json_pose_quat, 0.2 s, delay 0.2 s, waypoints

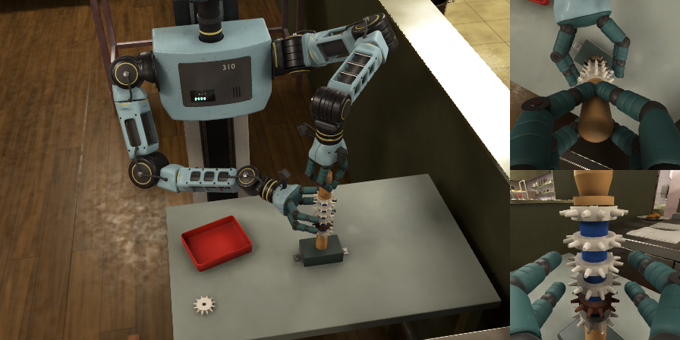R 505 211 151, 71 70 0, 70 -71 0, 65, tips 19 -41 131, 19 41 131, -19 41 131, -19 -41 131. L 508 214 262, 0 0 -100, -55 84 0, 0, tips 19 8 129, 19 -6 129, -19 -7 129, -19 7 129. Base. Camera 1501 -85 1200, -75 10 -66, 16 99 -3
{"right": {"position": [0.505, 0.211, 0.151], "rotation": [0.270, -0.654, -0.268, -0.654], "gripper": 0.065, "thumb": [0.019, -0.041, 0.131], "index": [0.019, 0.041, 0.131], "middle": [-0.019, 0.041, 0.131], "ring": [-0.019, -0.041, 0.131]}, "left": {"position": [0.508, 0.214, 0.262], "rotation": [0.000, 0.285, -0.958, 0.002], "gripper": 0.000, "thumb": [0.019, 0.008, 0.129], "index": [0.019, -0.006, 0.129], "middle": [-0.019, -0.007, 0.129], "ring": [-0.019, 0.007, 0.129]}, "base": [0.000, 0.000, 0.000]}

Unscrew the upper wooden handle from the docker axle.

{"right": {"rotation": [0.267, -0.654, -0.270, -0.654], "gripper": 0.066}, "left": {"position": [0.509, 0.215, 0.262], "rotation": [0.001, 0.176, -0.984, 0.003], "gripper": 0.013, "thumb": [0.018, 0.015, 0.131], "index": [0.019, -0.015, 0.132], "middle": [-0.019, -0.015, 0.131], "ring": [-0.019, 0.015, 0.131]}}
